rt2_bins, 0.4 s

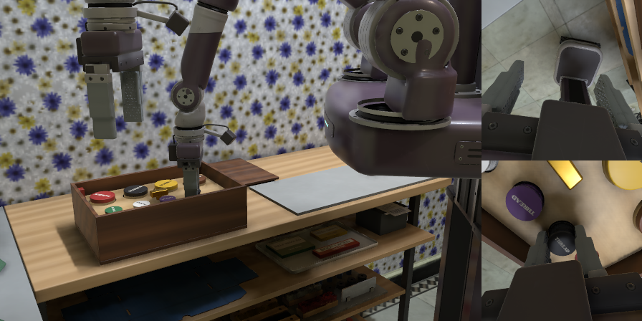R 438 -152 93, 0 0 -100, 14 -99 0, 34. L 442 216 338, 0 0 -100, 0 -100 0, 94. Camera 177 853 484, 14 -95 -29, -99 -14 -1

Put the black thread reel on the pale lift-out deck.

0 128 128 123 128 128 128 197 128 128 128 128 128 128 0
